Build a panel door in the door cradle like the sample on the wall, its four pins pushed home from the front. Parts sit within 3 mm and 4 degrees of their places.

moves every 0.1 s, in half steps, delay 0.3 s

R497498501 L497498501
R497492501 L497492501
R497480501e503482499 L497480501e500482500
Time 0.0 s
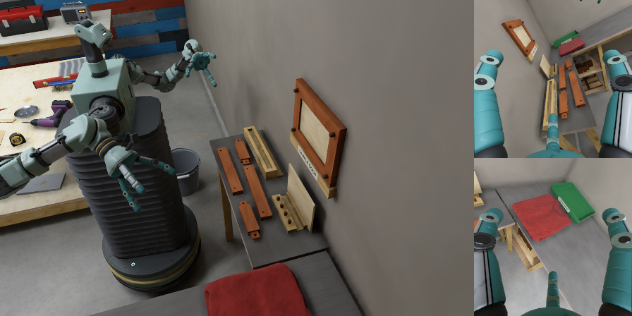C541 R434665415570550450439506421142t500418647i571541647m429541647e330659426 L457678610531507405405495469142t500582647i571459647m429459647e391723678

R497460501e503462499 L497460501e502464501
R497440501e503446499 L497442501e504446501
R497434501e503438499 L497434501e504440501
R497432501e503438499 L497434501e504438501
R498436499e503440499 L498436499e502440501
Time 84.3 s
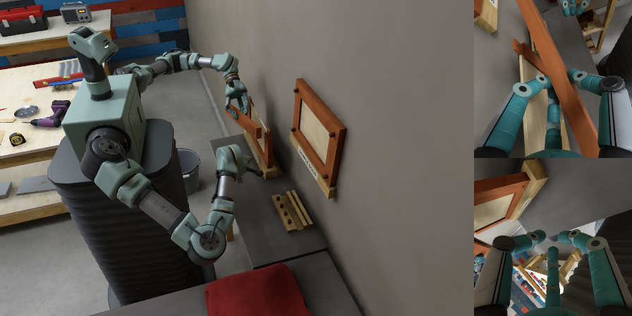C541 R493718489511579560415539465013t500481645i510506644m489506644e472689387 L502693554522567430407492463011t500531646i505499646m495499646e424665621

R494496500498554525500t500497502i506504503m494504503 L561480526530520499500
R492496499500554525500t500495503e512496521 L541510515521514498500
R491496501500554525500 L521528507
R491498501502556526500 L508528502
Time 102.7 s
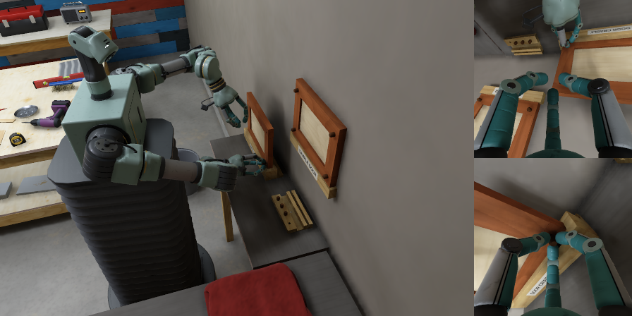C541 R516743524594520527480598494010t500487647i512506646m489506647e479691453 L495688524545587480456541580019t500518647i515492647m485491646e455656601

Rt500501499i499499499m501499499
R497498497t500499500i501500500m499500500
Rt500498500i502501500m498501500
Rt500497500i503502500m497502500
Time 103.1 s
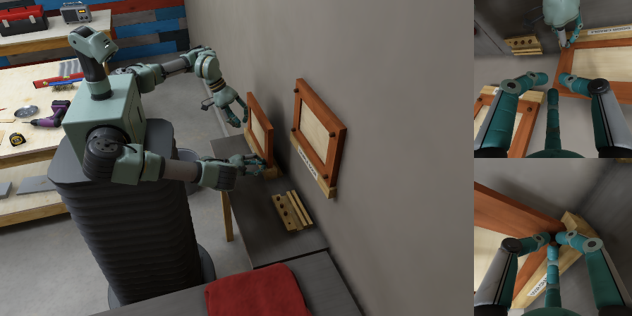C541 R516743524594520527480598495011t500486646i512506646m489506647e479691454 L495688524545587480456541580019t500518647i515492647m485491646e455656601

hold
Rt500498500i501501500
Rm498502500
hold
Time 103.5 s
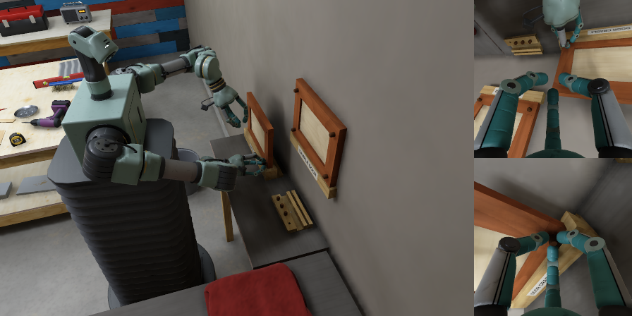C541 R516743524594520527480598495016t500484646i514508646m486507646e479691453 L495688524545587480456541580019t500518647i515492647m485491646e455656601

R493498496
R487498496i501501501m498502501
R477498493
R470498490
R470504490i499500500e492516498
R473510492i499500500m501500500e491516501
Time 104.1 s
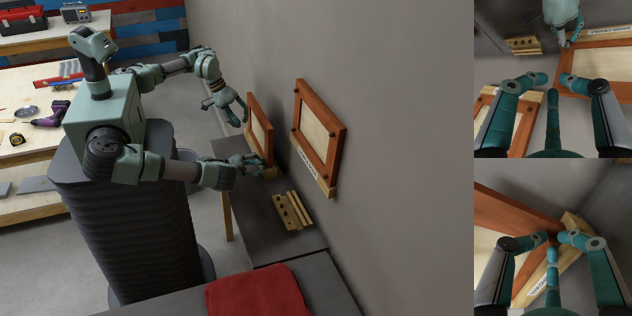C541 R514743524594521527480598495019t500483646i515508646m484509646e479692453 L495688524545587480456541580019t500518647i515492647m485491646e455656601

R485520495i499500500e491514510
R494524498i500501500
R504518501i501500500
R510510503i501500500e494506505
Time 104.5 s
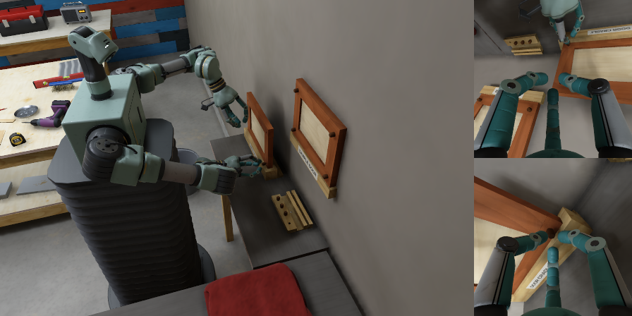C541 R511744523594521527480598495019t500483646i515508647m484509647e477695452 L495688524545587480456541580019t500518647i515492647m485491646e455656601

R510502501e496506499
R510500501e495508494
hold
R504498499
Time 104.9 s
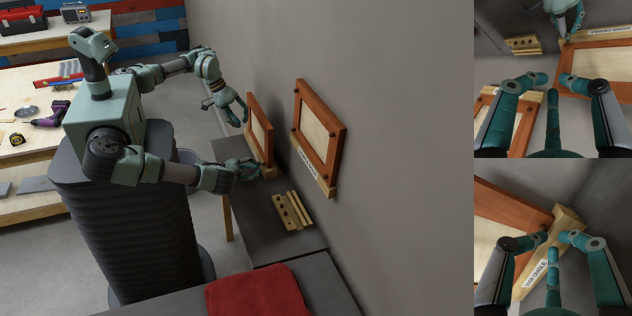C541 R512748523594520527480598495019t500483646i515508647m485509647e476696453 L495688524545587480456541580019t500518647i515492647m485491646e455656601

hold
hold
R497496497
R493496496
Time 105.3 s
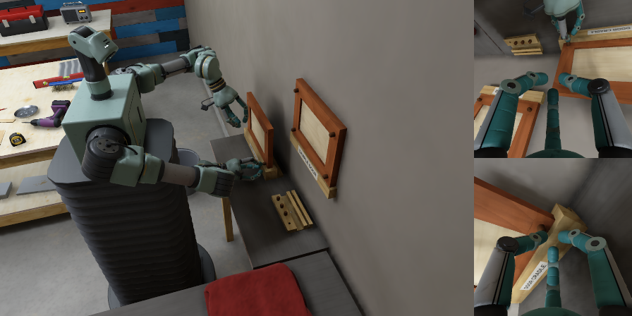C541 R513748524594520527480598495019t500483646i515508647m485509647e476697452 L495688524545587480456541580019t500518647i515492647m485491646e455656601

R489496494
R483498495
R481498494
R479498493
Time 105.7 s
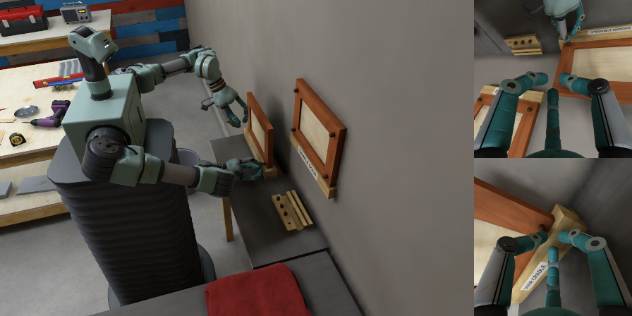C541 R512748523594520527480598495019t500483646i515508647m485509647e476697452 L495688524545587480456541580019t500518647i515492647m485491646e455656601

R483496495
hold
R493496496
hold
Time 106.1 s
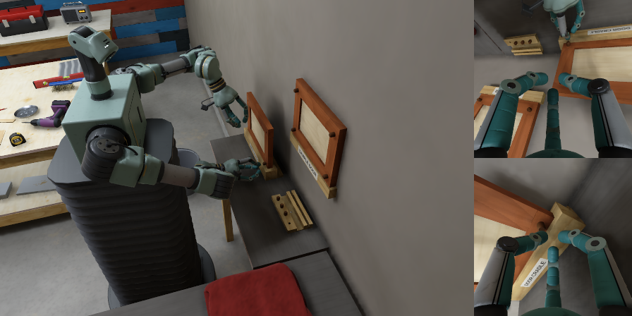C541 R509748523594521527480598495019t500483646i515508647m485509647e475699451 L495688524545587480456541580019t500518647i515492647m485491646e455656601

R497498497
hold
hold
R477496493t500499500m499500500
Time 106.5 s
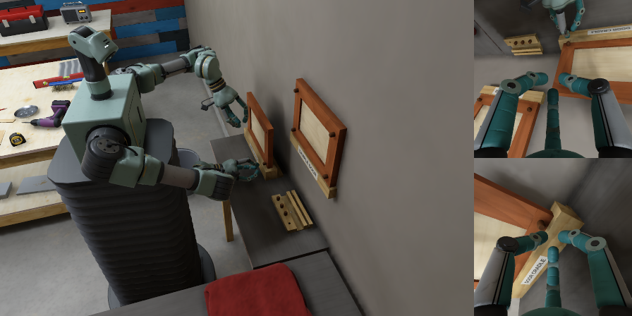C541 R509748522594520527480598495019t500483646i515508647m485509647e475699451 L495688524545587480456541580019t500518647i515492647m485491646e455656601

R461496483506502502500
R459488458518506510500
R475476427533512521500e507512418 L499498496
R507460391550518533500e524488378 L510512482499502508500
R534446366563526541500e535464345 L524530466499506516500
R547432347574534551500e527454324 L544558441498508527500
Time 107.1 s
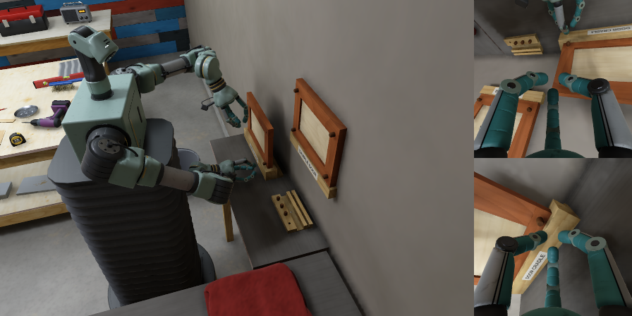C541 R504747519594522526478597499020t500482646i515508647m484509647e474703445 L495688524545587480456541580019t500518647i515492647m485491646e455656601

R545424340580544557500e511452315 L563582421497510530500
R531416336586554561500e490456314 L579600403497510530500
R519412336586560561500e472458323 L587614391495510528500
R508412337580564557500e461454332 L591620384497508524500
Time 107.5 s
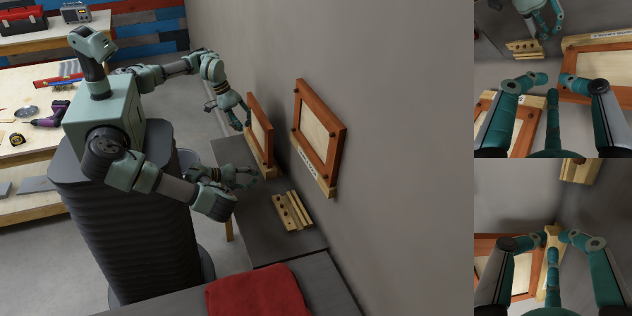C541 R510739496590538522456580540020t500482646i515508647m484509647e478697419 L500695517534591478454537581019t500518647i515492647m485491646e461662594

R505416340575564553500e455444343 L591626384496506520500
R507424353567562547500e456436362 L590628388498504512500
R511436373557556537500 L586632395
R510452409547546530500 L572628414
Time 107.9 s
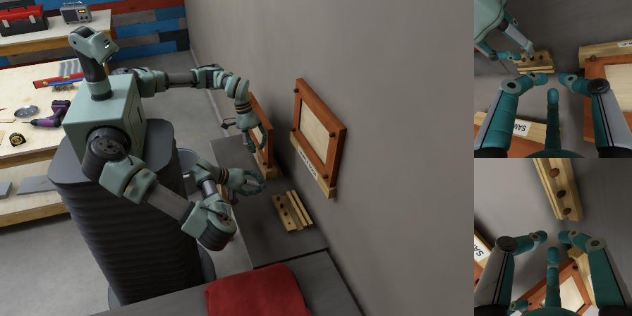C541 R512728473581556516455543578020t500482646i515508647m484509647e474690392 L513711502520595475453532582019t500518647i515492647m485491646e469675574

R509468440535536522500 L554622435
R504480468522524516500 L532602464
R502490486512514508500 L516580484
R499494497 L505550497
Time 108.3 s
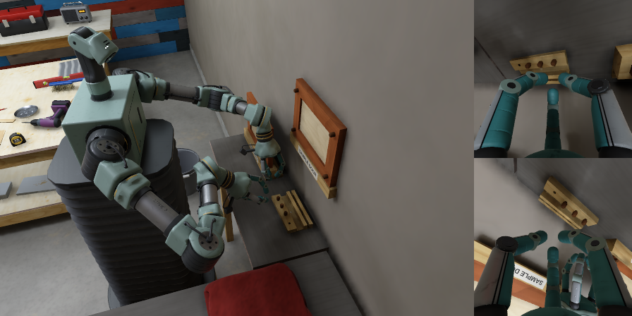C541 R514719454572568513476508597020t500482646i515508647m484509647e468682376 L526731486515595474453530583019t500518647i515492647m485491646e472686553

R498496499502502501500 L502526501
hold
L498502499500500500500
R497498501
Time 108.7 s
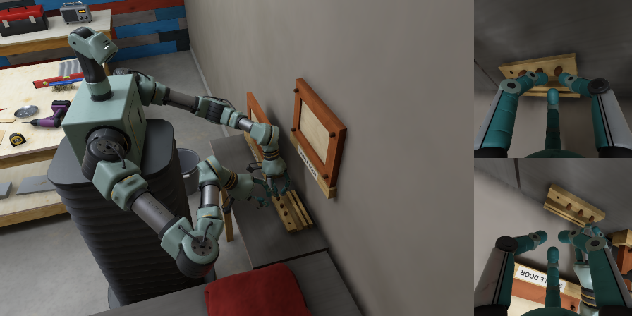C541 R515718451570571512484499599020t500482646i515508647m484509647e467681374 L529744483516595474453530583019t500518647i515492647m485491646e470692548

hold
R497498503500500500500
hold
hold
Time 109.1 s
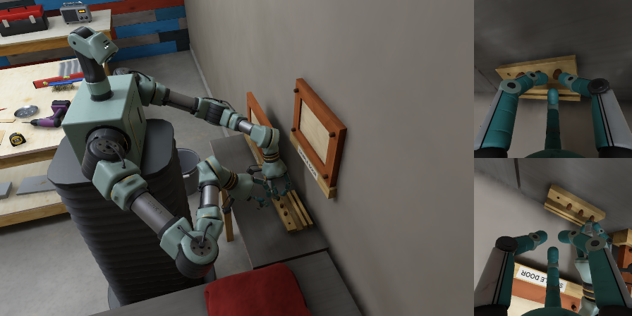C541 R515718451569571512484499599020t500482646i515508647m484509647e467681374 L529745483516595474453530583019t500518647i515492647m485491646e470692548

hold
L497496503
R498496506 L498496506
hold
L498496506
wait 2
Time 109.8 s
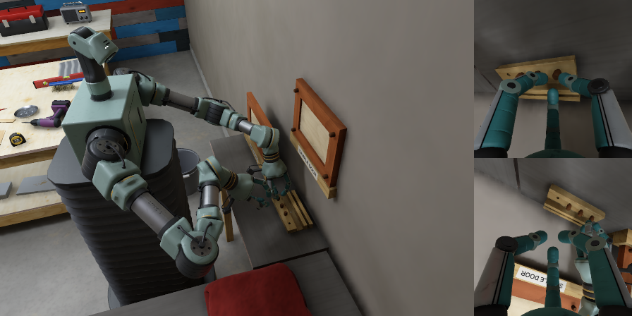C541 R514718451569571512484499599020t500482646i515508647m484509647e467681374 L529745483516595474453530583019t500518647i515492647m485491646e470692548

hold
L496502501
L498508499
L496516499
L498522499
L497522501498498499500
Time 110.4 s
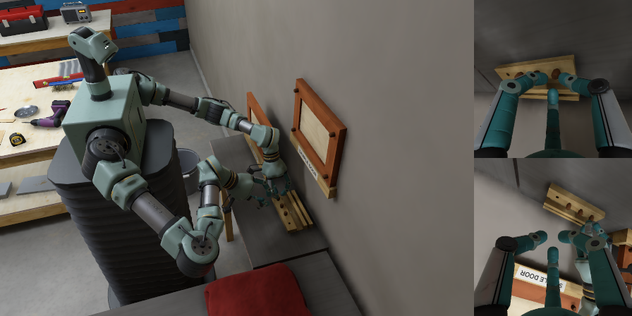C541 R515718451569571512484499599020t500482646i515508647m484509647e467681375 L529746483516595474453530583019t500518647i515492647m485491646e470692548

L497518501
L497510501
L497504501500500500500
hold
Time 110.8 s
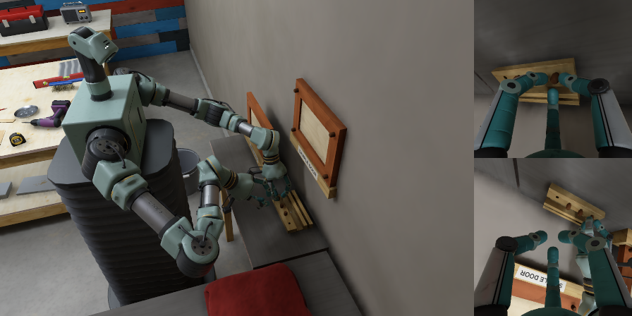C541 R515718451569571512484499599020t500482646i515508647m484509647e467681375 L529749483516595474452531582019t500518647i515492647m485491646e469694547

hold
hold
Lt500501500
Lt500496500i496502500m503502500
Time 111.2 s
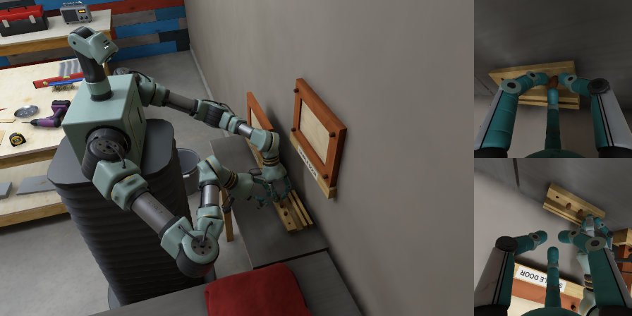C541 R515718451569571512484499599020t500482646i515508647m484509647e467681375 L529750483516595474452531582019t500517646i515492647m485491646e469694547

Li495503500m504502500
Lt500496500m504502500
Lt500495500i495503499m504503500
Lt500498499i496502498m503502498
Lt500495497i492505495m508504495
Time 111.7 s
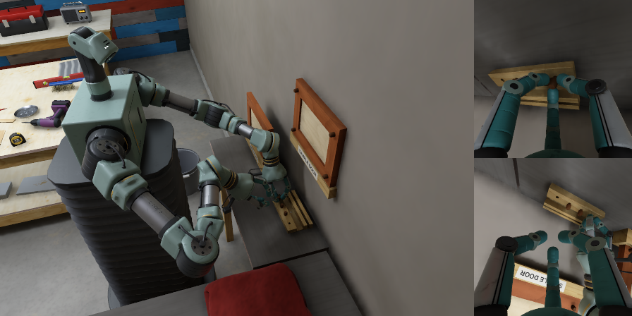C541 R515718451569571512484499599020t500482646i515508647m484509647e467681375 L529750483516595474452531582012t500514647i512493647m487493647e469694547

Lt500491495i487507492m512507492
hold
R499498504499500502500 L497494501m511506494
R508504509499500508500 L497480501
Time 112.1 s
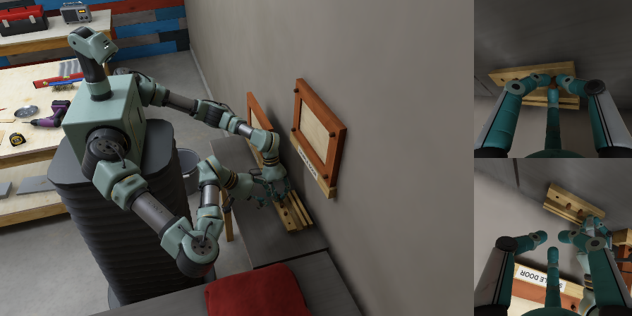C541 R515718451569571512484499599020t500482646i515508647m484509647e467681375 L529750483516595474452531582009t500513646i510494646m489494646e469694547

R522516516499498516500 L497464503
R542534526499496531500 L494456505506504494500
R559552533499494544500 L491454508514510488500
R566558536501490555500 L479464521526520477500
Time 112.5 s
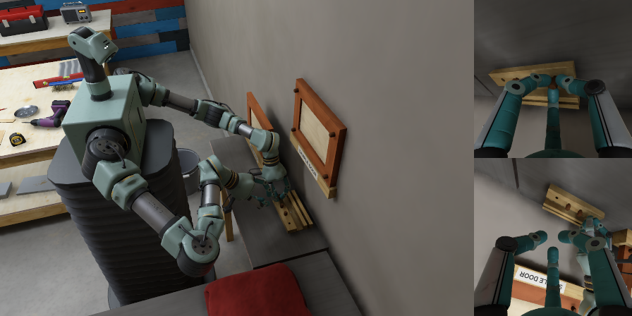C541 R516720452566574512483498599020t500482646i515508647m484509647e468680376 L529748483516595474452531582009t500513646i510494646m489494646e469693547

R564558535505486563500 L465470537533528469500
R559550533507484565500 L445482560537538462500
R551544531509484564500 L430490583536542459500
R546538527509486557500 L416502606535546457500
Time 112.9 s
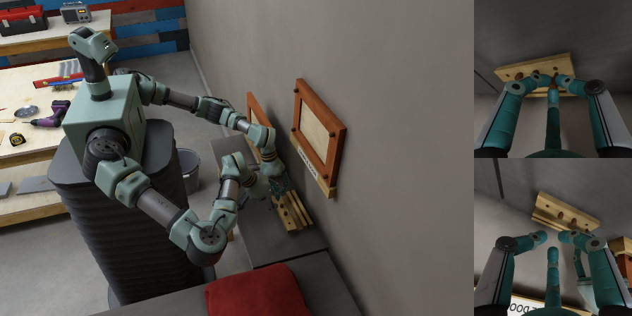C541 R526730457541590515480493598020t500482646i515508647m484509647e474678383 L527742486525596484465524590009t500513646i510494646m489494646e470691551

R541536523509486551500 L406508623535548457500
R532534519507488544500 L401514641537550455500
R523534514506488535500 L398518648540552454500
R512538508505492525500 L406518651544548453500
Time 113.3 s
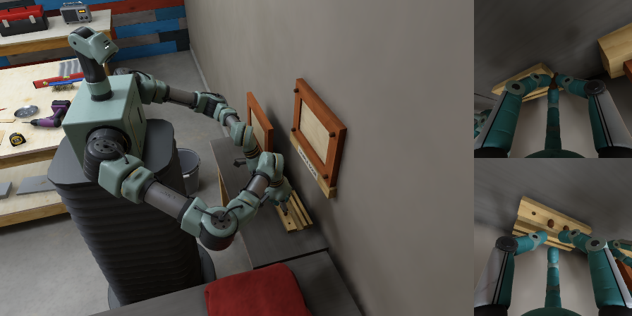C541 R532736461513597521476483596020t500482646i515508647m484509647e481677394 L517742500542590493489513599009t500513646i510494646m489494646e463694568

R505538506 L415516647550546455500
R499532502502498507500 L425510642556540457500
R498520499 L436506643562536457500
L441500647570534459500
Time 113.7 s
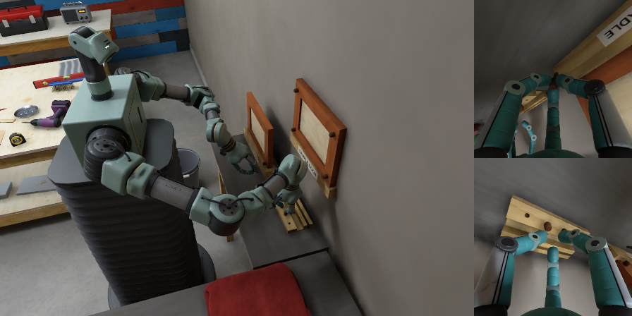C541 R535742463495597523475476594020t500482646i515508647m484509647e484679403 L503745523562578499516489598009t500513646i510494646m489494646e447696591

L446496655580532460500
L448492664592530462500
L452490671601530465500e417450568
L459488668606530471500e431444560
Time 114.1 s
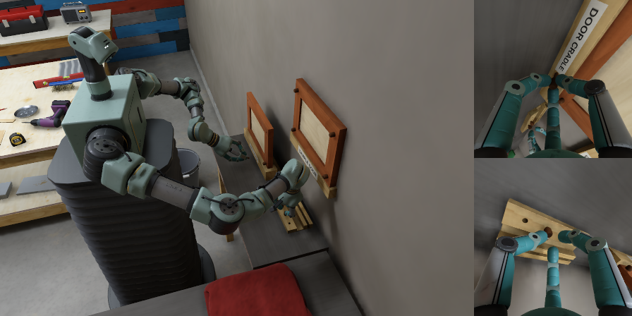C541 R535745463494597524475475594020t500482646i515508647m484509647e484680405 L494746547578561510528451583009t500513646i510494646m489494646e430693607

L470486654605530479500t500491495i489507493e447442548
R499498497 L491488619591526485500
L511490583570522491500
L528494549544516495500
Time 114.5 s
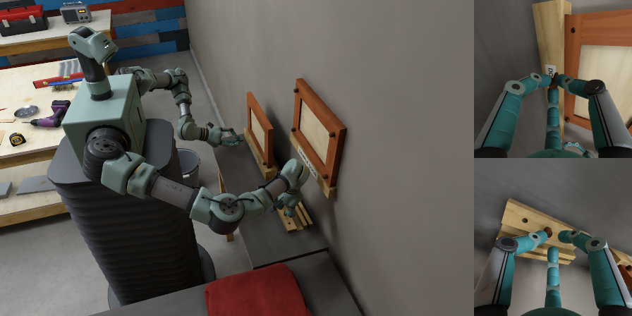C541 R535745463494597524475475594020t500482646i515508647m484509647e484680405 L487744573590538523527412540009t500513646i510494646m489494646e418685617

L536496526
L530496512
L520496504
hold
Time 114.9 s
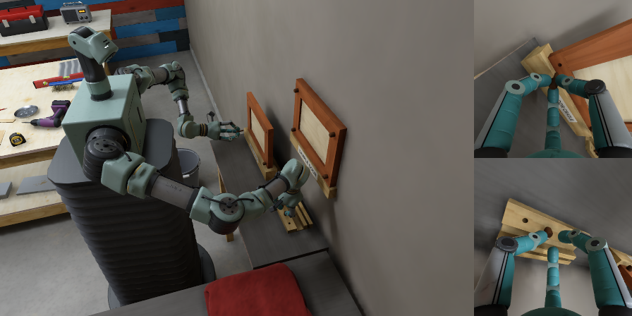C541 R535745463494597524475476594020t500482646i515508647m484509647e484680405 L490743585593527524526404508009t500513646i510495646m489494646e416681620

hold
hold
hold
hold
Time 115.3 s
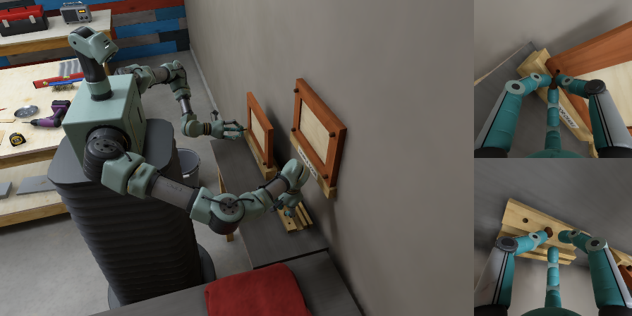C541 R535745463494597524475476594020t500482646i515508647m484509647e484680405 L493743585593527524526404507009t500513646i510495646m489494646e417680619

L499498497
R499498496 L499498496
L500498494
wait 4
Lt500492496i491506495m509504496
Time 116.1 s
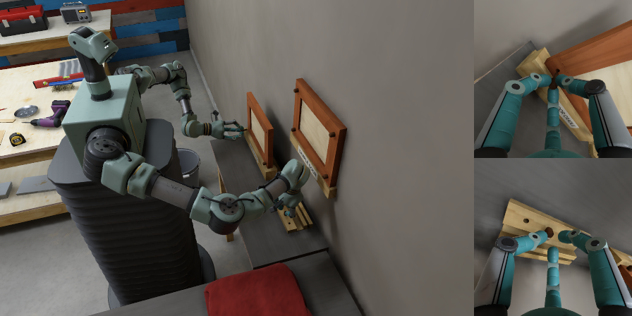C541 R535745463494597524475476594020t500482646i515508647m484509647e484680405 L493743585593527524526404507009t500513646i510495646m489494646e418680619

L503498499t500493497i493505496m507503497
L504498499t500494497i494504496m506503497
L508498501t500495498i494504497
L508498502m505503498
L508498502i494504497m505502498
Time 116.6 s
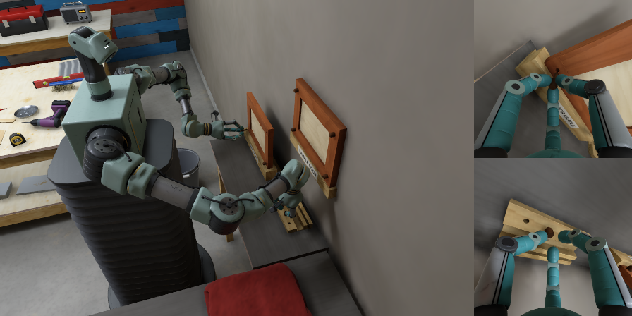C541 R535745463494597524475476594020t500482646i515508647m484509647e484680405 L494743585593527524526404507009t500513646i511494646m489493646e418681619

L508496501i495503497m504502498
L508496501t500495498
L508496501
L510496501t500496498i495503498
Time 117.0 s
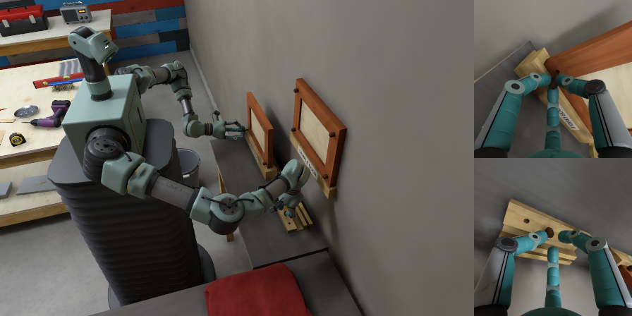C541 R535745463494597524475476594020t500482646i515508647m484509647e484680405 L495743585593527524526404507010t500513646i511494646m488493646e418680619

L510496501
L512498502
L511498504
L511498504
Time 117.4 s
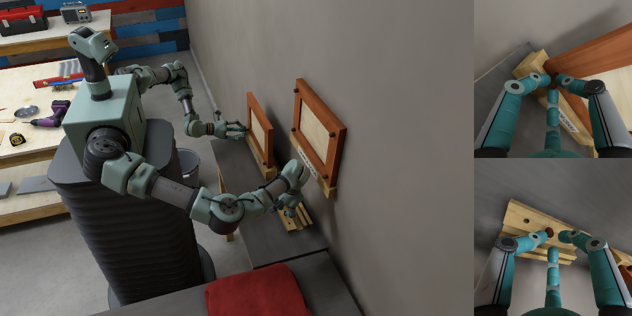C541 R535745463494597524475476594020t500482646i515508647m484509647e484680405 L497743586593527524526404507010t500513646i511494647m488493646e419680619

L510496503
hold
L503498499
hold
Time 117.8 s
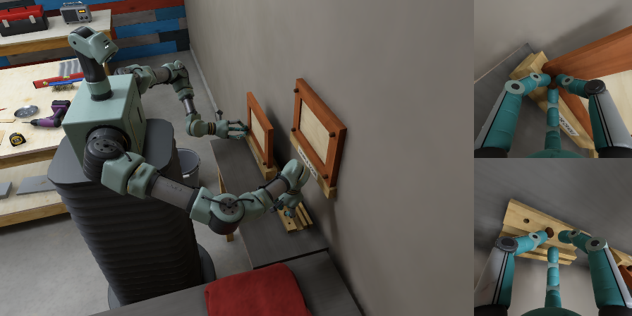C541 R535745463494597524475476594020t500482646i515508647m484509647e484680405 L498743586593527524526404507010t500513646i511494647m488493646e420680619

hold
Lt500497498i496502498m503502499
Lt500499499i498501499m501501499
Lt500501500i501500500m499500500
Lt500502500i502499500m498499500
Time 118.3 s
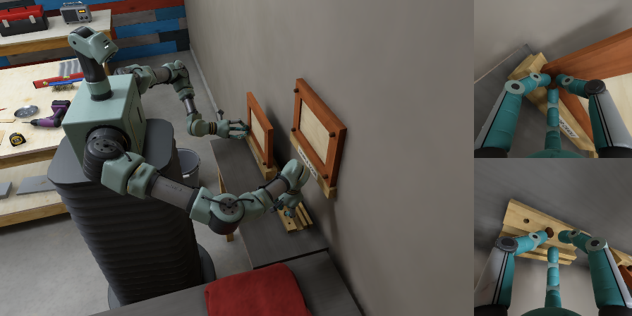C541 R535745463494597524475476594020t500482646i515508647m484509647e484680405 L499743587593527524526404507010t500513646i511494647m488493646e420680618

Lt500503500i503498500m498498500
Lm498498500
hold
L494496498i502498501m498498501
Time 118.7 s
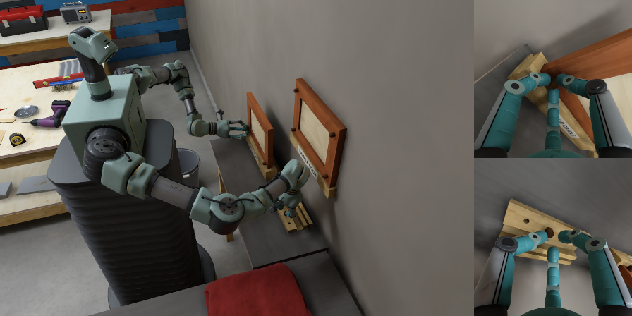C541 R535745463494597524475476594020t500482646i515508647m484509647e484680405 L499743587593527524526404507012t500515646i512494647m487493646e420680618

L487496496m498497501
L475498492i502497501e498502499
L468498490e496502501
L466504489
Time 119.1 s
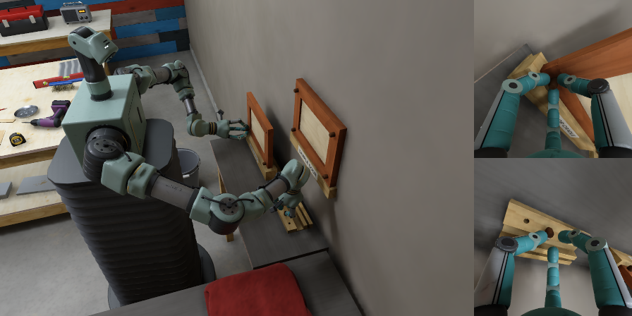C541 R535745463494597524475476594020t500482646i515508647m484509647e484680405 L499743586593527524526404507016t500517646i514493647m486493646e420680619

L470508490i501499500m500501500
L480518491
L492524493m500501500
L503520497t500501501
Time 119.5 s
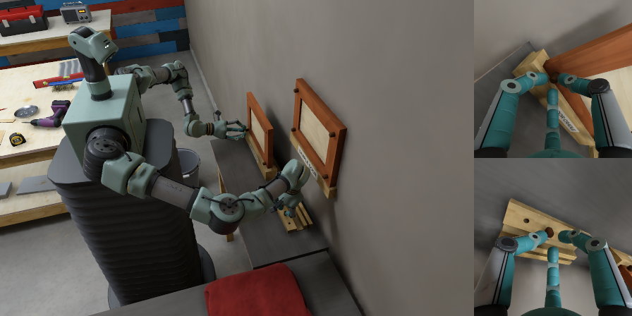C541 R535745463494597524475476594020t500482646i515508647m484509647e484680405 L495744585593527524526404507019t500517646i515491647m485491646e419681619

L511512499
L512504502
L512500502
L510496503
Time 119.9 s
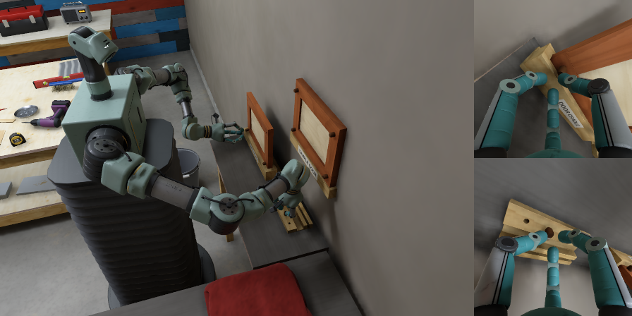C541 R535745463494597524475476594020t500482646i515508647m484509647e484680405 L494747585593527524526404507019t500517646i516491647m485492646e419683617

L506496502
hold
hold
L498496499
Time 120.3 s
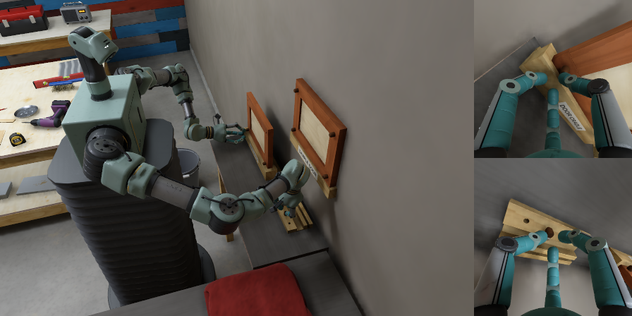C541 R535745463494597524475476594020t500482646i515508647m484509647e484680405 L496748585593527524526404507019t500517647i516491647m485492646e420683617

L494498498
L490498497
L485498495
L481496494
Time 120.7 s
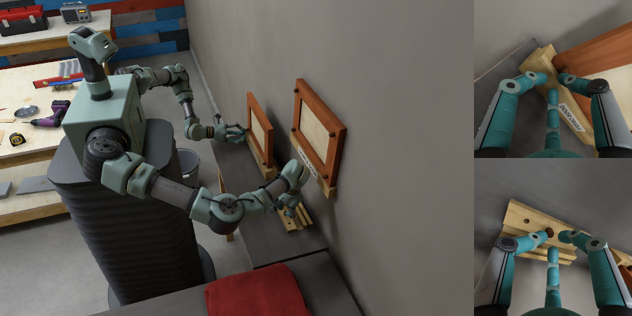C541 R535745463494597524475476594020t500482646i515508647m484509647e484680405 L495748585593527524526404507019t500517647i516491647m485492646e420683617

L477496493
L481498494
hold
hold
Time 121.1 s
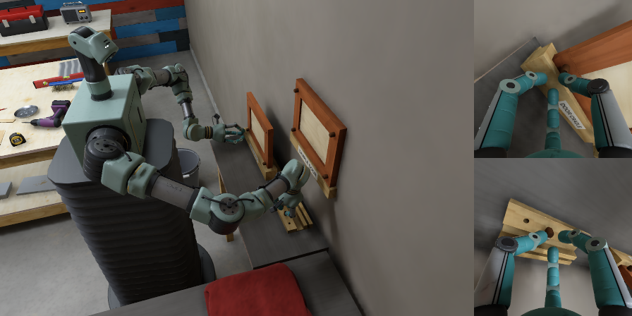C541 R535745463494597524475476594020t500482646i515508647m484509647e484680405 L493748585593527524526404507019t500518647i516491647m485492646e419683618

L497496497
hold
hold
hold
R497502497
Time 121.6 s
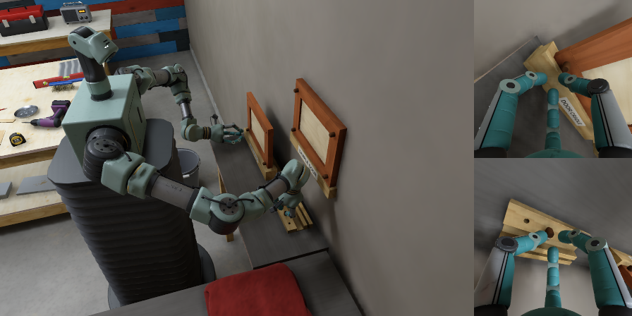C541 R535745463494597524475476594020t500482646i515508647m484509647e484680405 L492748584593527524526404507019t500518647i516491647m485492646e418684618

R497508497
R497516497
R499522497
R498520499
R498516499
hold
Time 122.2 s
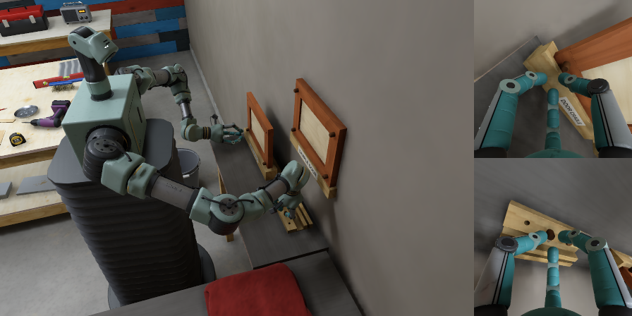C541 R535748463494597524475476594020t500482646i515508647m484509647e483681405 L492748584593527524526404507019t500518647i516491647m485492646e418684618

R497504497
hold
hold
hold
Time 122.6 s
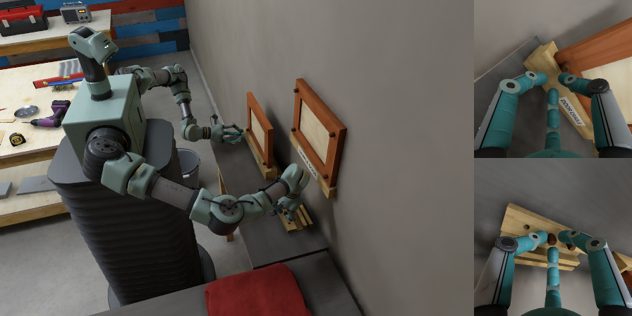C541 R535750463494597524475475594020t500482646i515508647m484509647e483683406 L492748584593527524526404507019t500518647i516491647m485492646e418684618

Rt500504500i496498500m504498500
Rt500505500m505497500
Ri496498500
Rt500505500i495497500m505497500
Rt500501500i498499499m503498499
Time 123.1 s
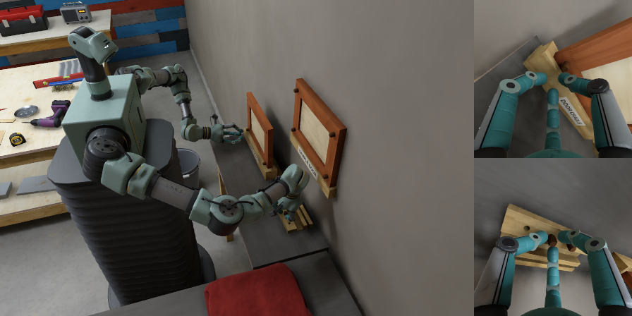C541 R535750463494597524475476594014t500485646i513507647m486508647e483683406 L492748584593527524526404507019t500518647i516491647m485492646e418684618

Rt500505498i493496496m507496496
R498498499t500508495i489494492m512493492
Rt500510494i487493492m513493492
R498494499t500509495i488494493 L494498498
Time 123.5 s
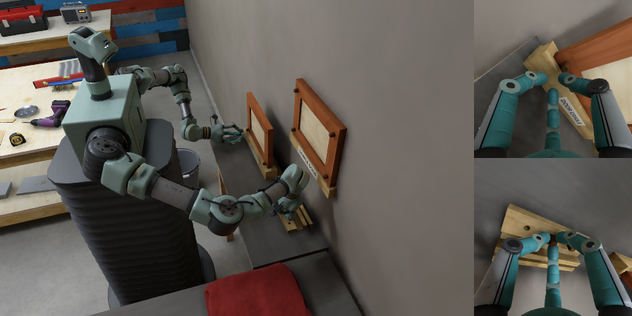C541 R535750463494597524475476594010t500486647i511506647m489506647e483683406 L492748584593527524526404507019t500518647i516491647m485492646e418684618

R498482499i489494494 L479496493497498501500
R498468499 L462496488493496502500
R496456499499498497500 L457492482472488508500e485494508
R495450503496496492500 L463486478447480515500e486480512
